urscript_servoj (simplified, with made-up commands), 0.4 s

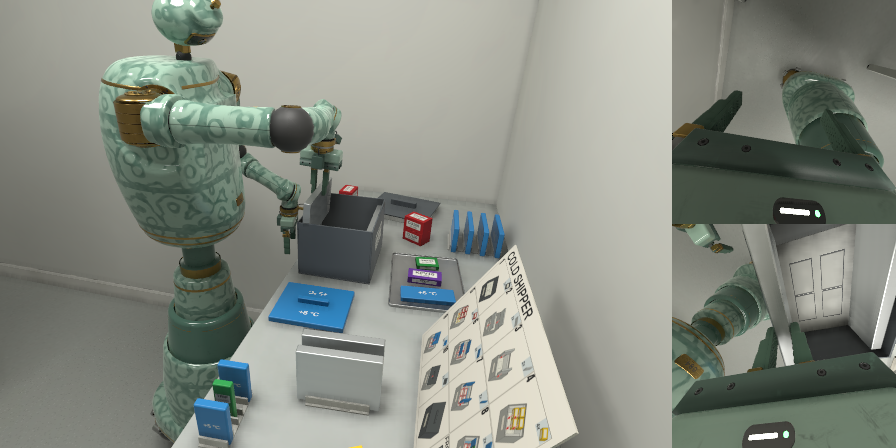R joints 93 10 -96 98 124 -100 38, 375 21 1078, -7 2 -100, 98 -17 -7, 20. L joints -10 36 -29 107 51 -93 62, 237 267 763, -1 0 -100, 0 -100 0, 110. Torso joints 440. Base. Camera 501 -1064 1498, -6 90 -44, 100 8 2
right: servoj([1.6215, 0.1755, -1.6755, 1.7152, 2.1628, -1.7474, 0.6670])
right: rq_move(210)
left: servoj([-0.1767, 0.6232, -0.5065, 1.8750, 0.8951, -1.6227, 1.0843])
left: rq_move(0)
set_torso([0.440])
set_base([0.000, 0.000, 0.0000])

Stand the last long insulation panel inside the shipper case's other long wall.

right: servoj([1.4728, 0.1654, -1.7053, 1.6196, 2.0506, -1.6901, 0.5648])
right: rq_move(216)
left: servoj([-0.1766, 0.6223, -0.5075, 1.8718, 0.8930, -1.6197, 1.0821])
set_base([0.000, 0.000, -0.0001])
